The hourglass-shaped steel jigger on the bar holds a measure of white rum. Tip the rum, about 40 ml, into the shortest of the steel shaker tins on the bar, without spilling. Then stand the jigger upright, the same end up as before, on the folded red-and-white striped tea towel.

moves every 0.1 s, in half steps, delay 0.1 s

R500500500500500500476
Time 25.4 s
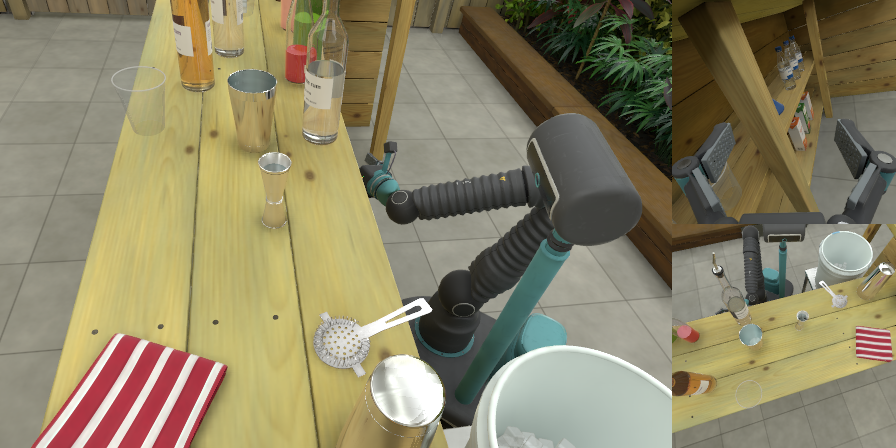C544 R529678498451507587585527545096e649644438

R503496497499500499500
R510488492498498496500
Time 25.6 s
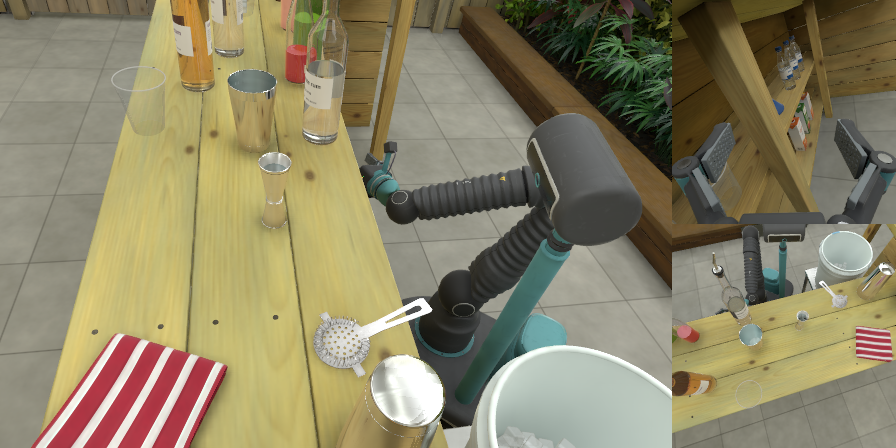C544 R529678498451507587585527545096e649644438

R520472481495496493500
R532452467492494488500
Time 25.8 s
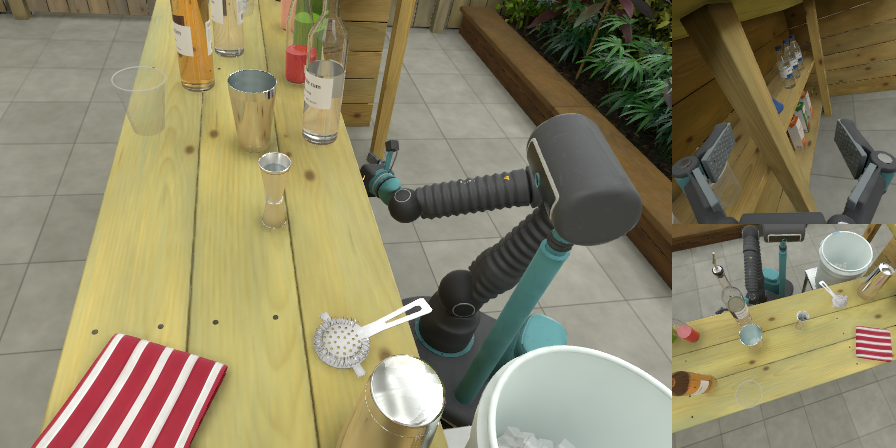C544 R531676497451509587585526546095e651645438

R540434453489490482500
R544424443489484479500
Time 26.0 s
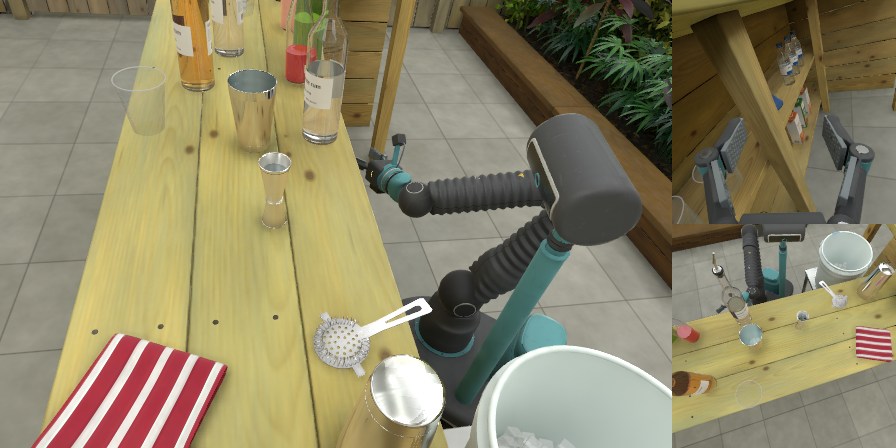C544 R536668491448516584585522548072e662650441

R539420436488480478500
R534416433487474475500
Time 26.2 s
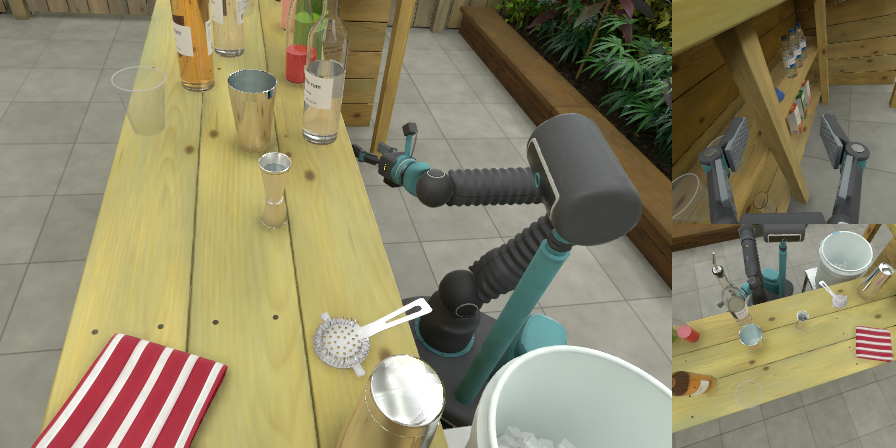C544 R540660485444524580583517553072e668654448

R526414432489470474500
R519414431489464474500
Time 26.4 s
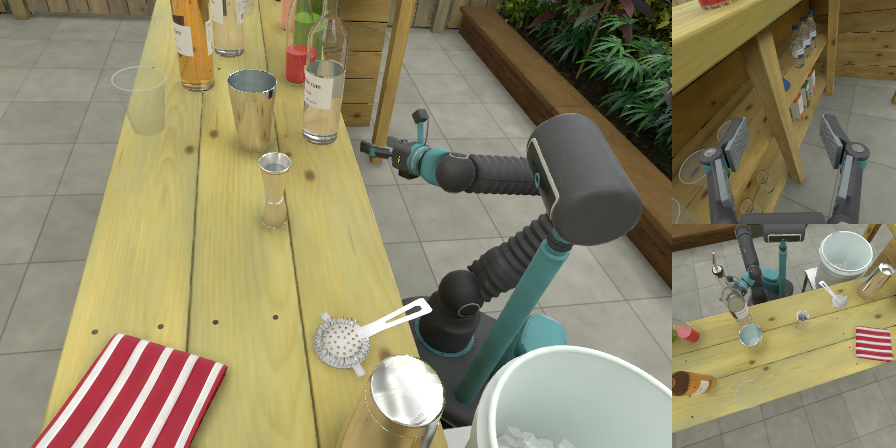C544 R543651477439532572578512561072e670657454

R512416430489460476500
R508416426488456481500
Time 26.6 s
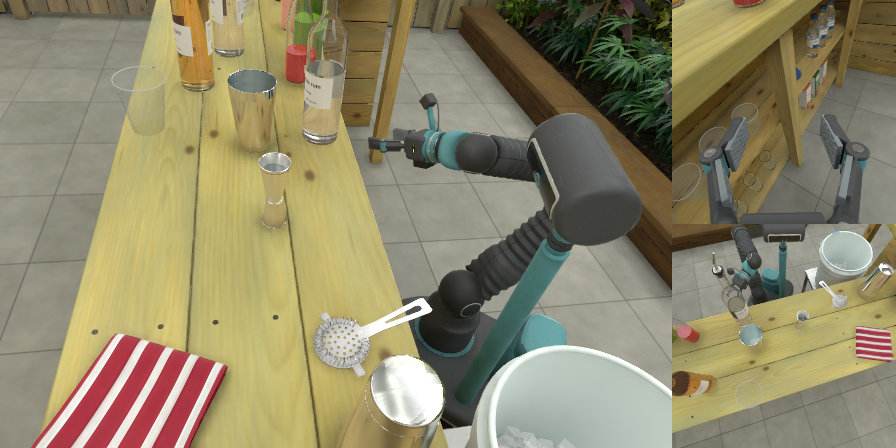C544 R545642470432541561569508572072e669657459

R498418422488454484500
R487422418488452486500
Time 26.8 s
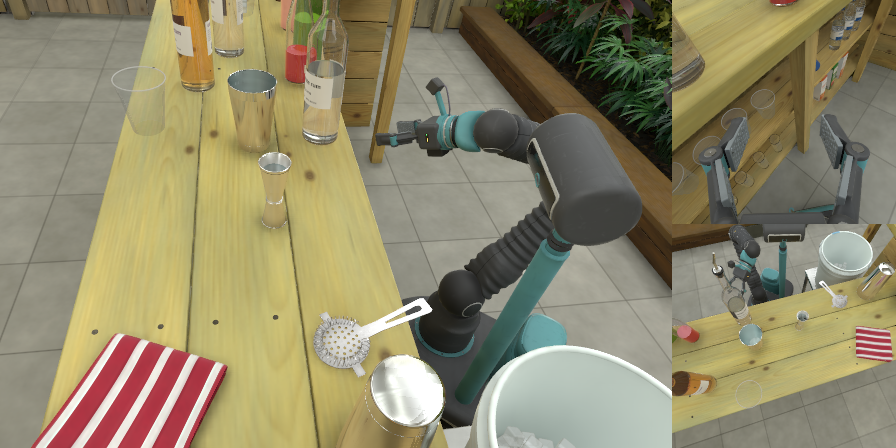C544 R545633462426548547557508582072e666655462

R474432412491452489500
R466438410491452492500
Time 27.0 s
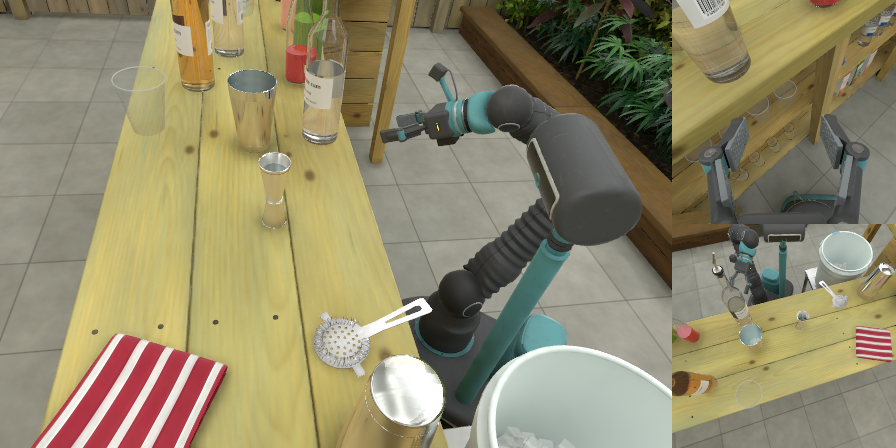C544 R543625452421553532542508590072e662652461

R453446409493454493500
R443450408493458496500
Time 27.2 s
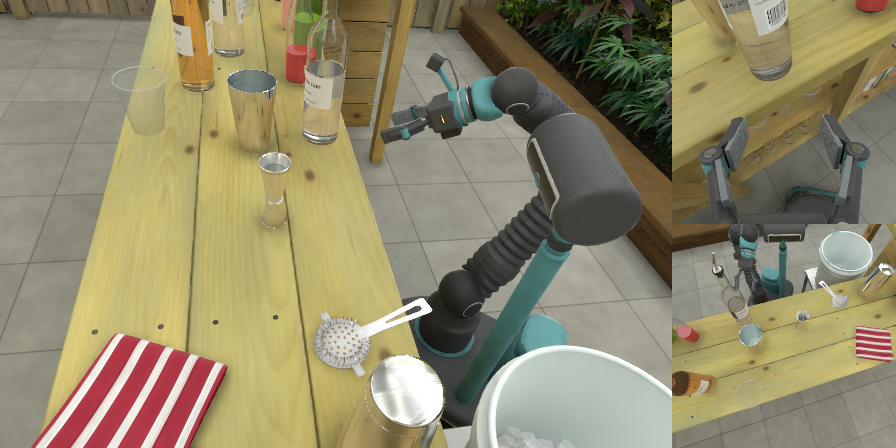C544 R539619443419556516526510596072e656649459

R435458408494460503500
R432462411496462507500
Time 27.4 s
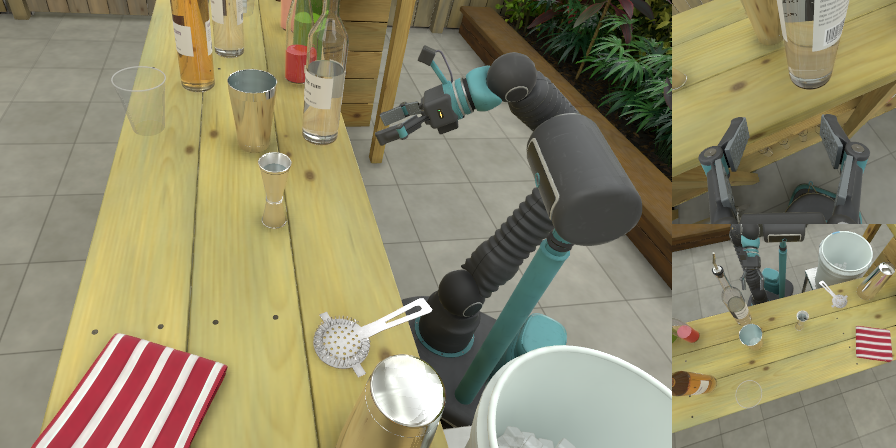C544 R533615433417556503512512599072e650645456

R429464411499464513500
R426466412502468515500
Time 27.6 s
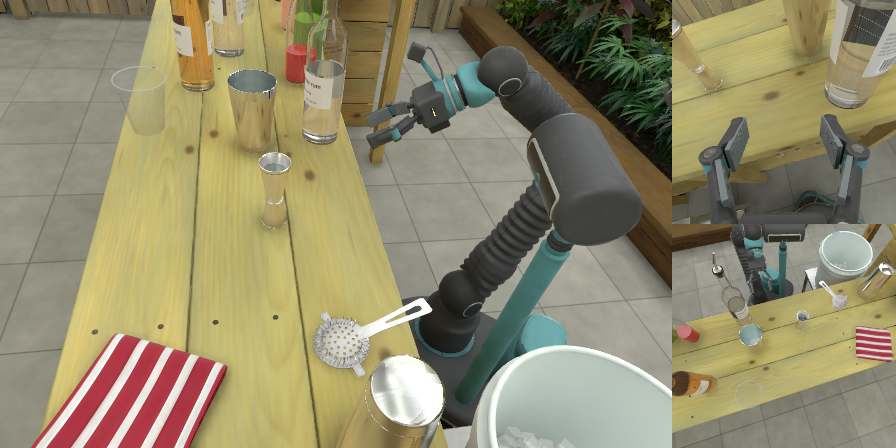C544 R526611424415553492498512599072e643643455

R432466411505472518500
R439462410508476518500
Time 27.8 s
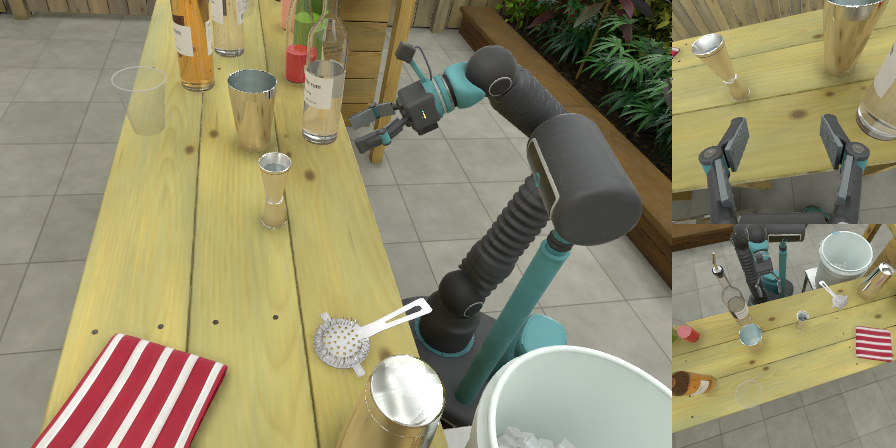C544 R520608417414549486490511599072e640642454

R453460417509482517500
R467464429509488514500
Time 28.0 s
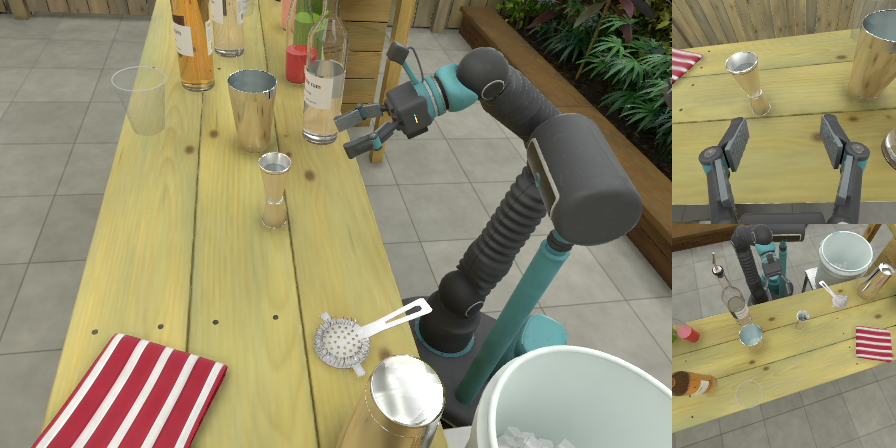C544 R514602405412543480480505598072e630639453

R481472450508494510500
R489482468506496505500
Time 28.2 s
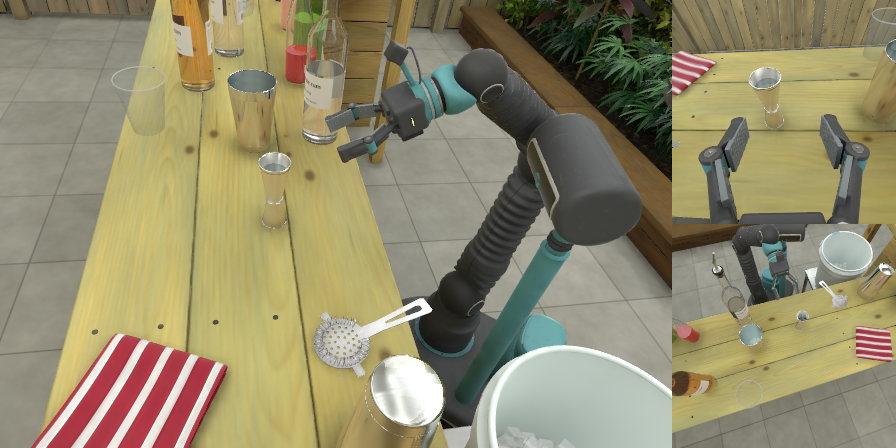C544 R512600400411541479477502597072e627638452

R495490485
hold
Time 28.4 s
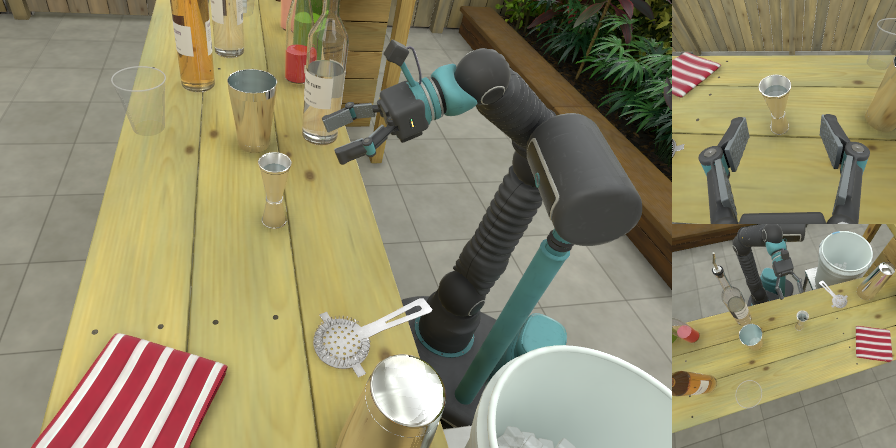C544 R511598397411540478476500597072e623638451

hold
R499502501
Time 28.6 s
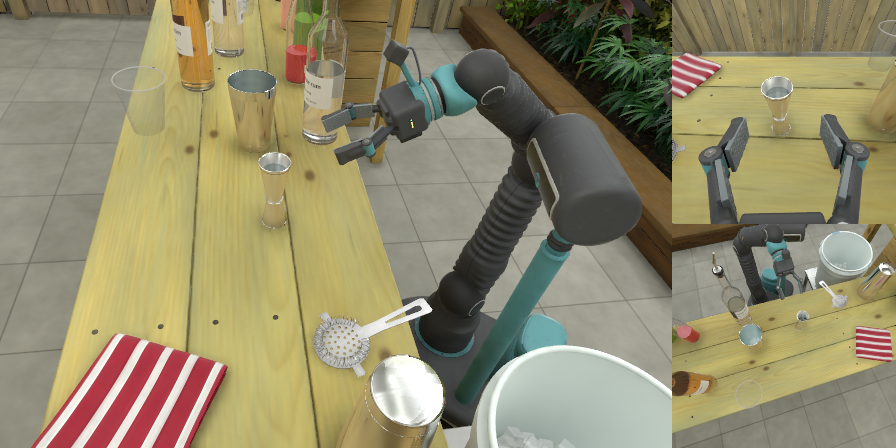C544 R511598397411540478476500597072e623638451

R496510499
R490524493500500497500
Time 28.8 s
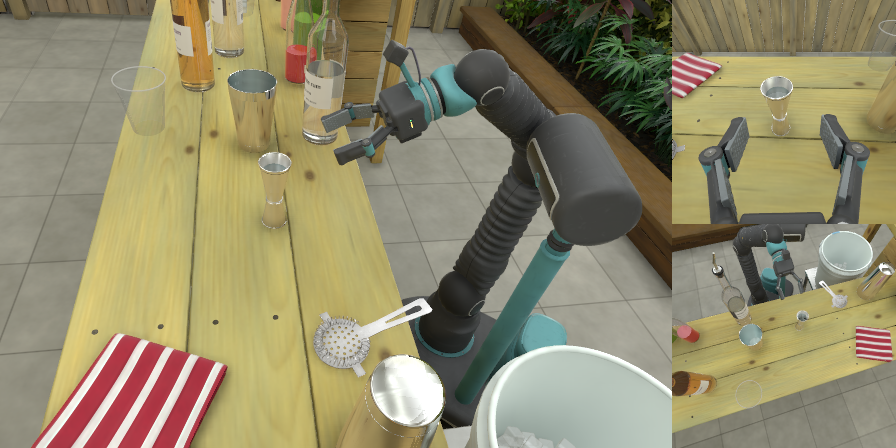C544 R511598397411540478476500597072e623638451

R477546487500500494500
R462564482501500493500
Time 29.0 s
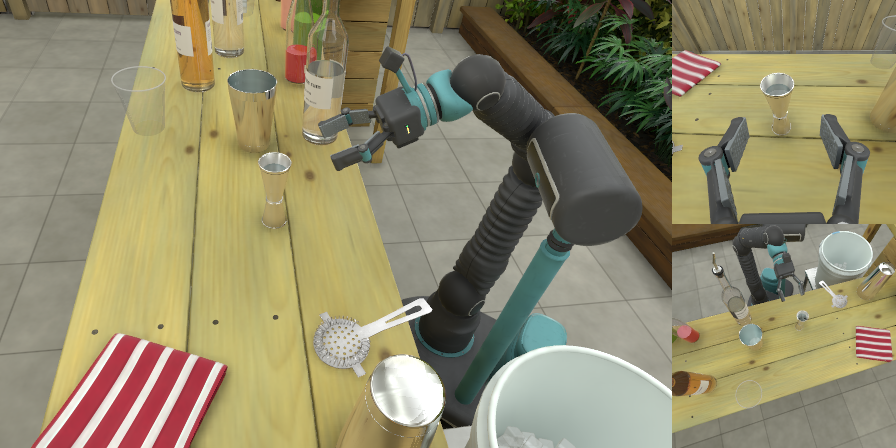C544 R510602396412541478476500597072e624638451

R451570480502500491500
R444568479502500491500
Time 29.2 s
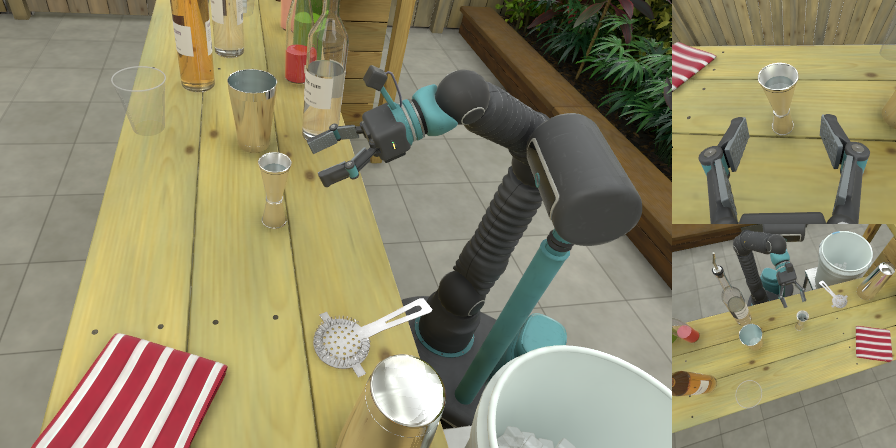C544 R504611394413545479476500597072e622638450

R438562479501500493500
R440550483501500496500
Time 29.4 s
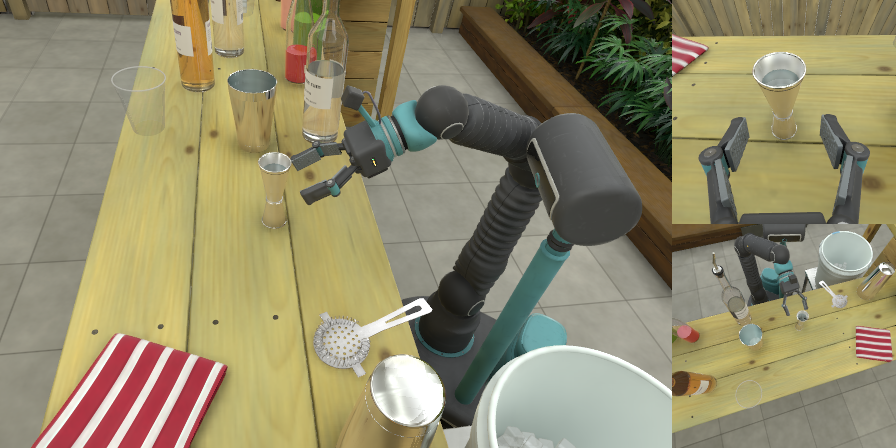C544 R499616392414547479476500597072e621637448

R447538487
R458526489
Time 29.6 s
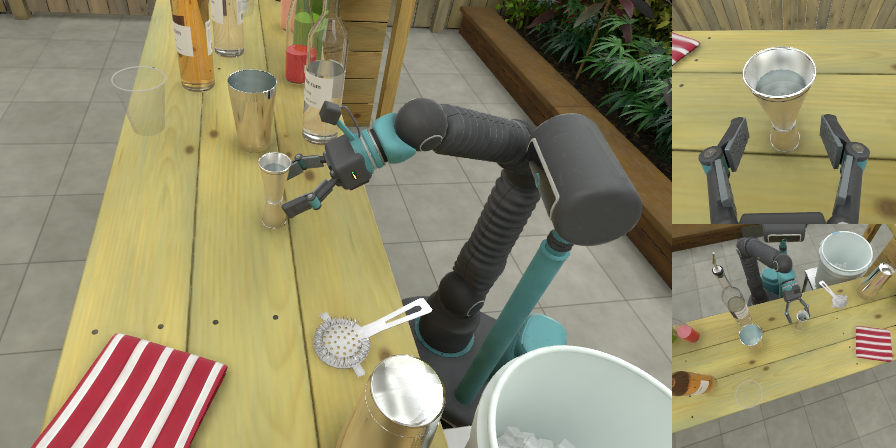C544 R491622390415548479476500597072e616637445

R474516493
R484510497
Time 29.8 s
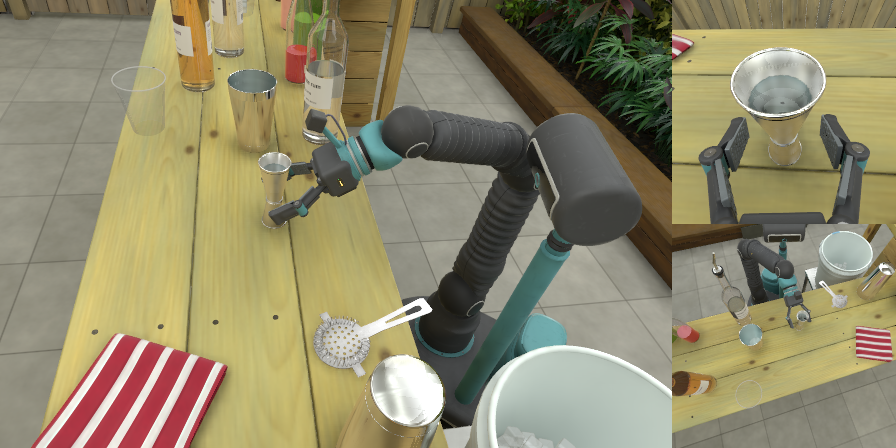C544 R488624389415548479476500597072e614637444

hold
hold
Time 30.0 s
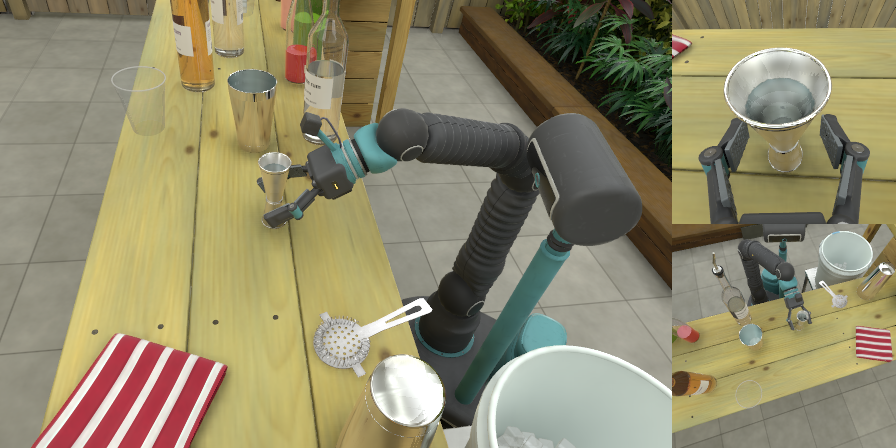C544 R487625389415548479476500597072e613637444

hold
hold
R500498500500500500460
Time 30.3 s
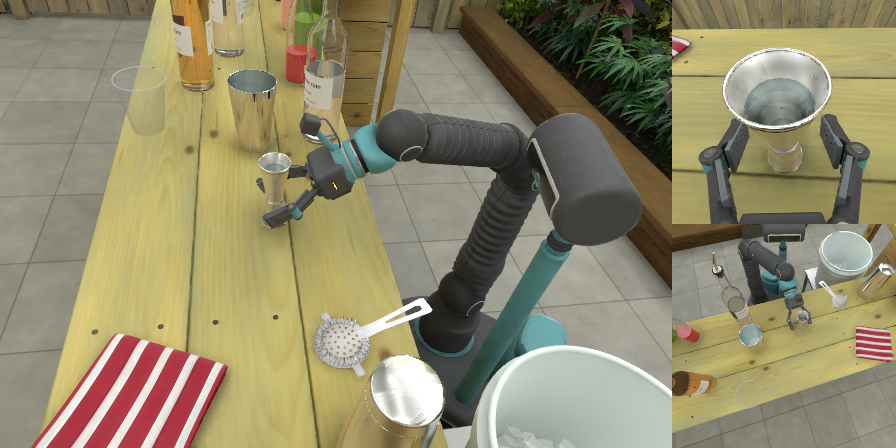C544 R487624389415548479476500597072e613637444

R500498500500500500460
R500500500500500500460
hold
R501500501500500500460
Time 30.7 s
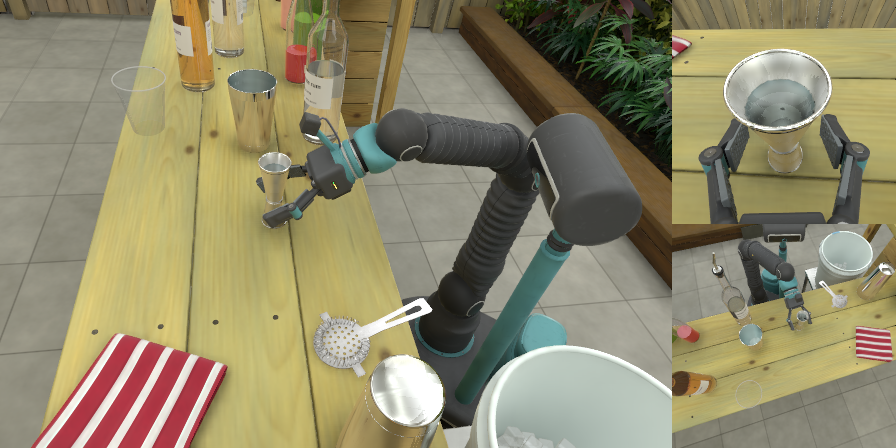C544 R487624389415548479476500597064e613637444

R501500501500500500460
R500500500500500500462
